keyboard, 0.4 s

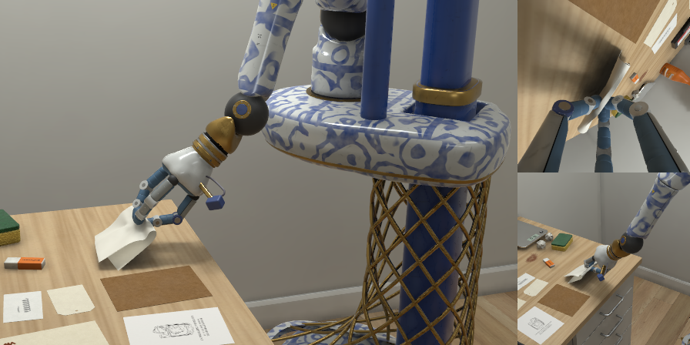R -188 546 1359, -70 70 -17, -68 -72 -16, 0, tips 0 -11 146, 5 3 144, -6 4 144. Camera 1362, 1 32 95, 100 -2 0

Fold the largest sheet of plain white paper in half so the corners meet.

> d18 f26 w5 x1
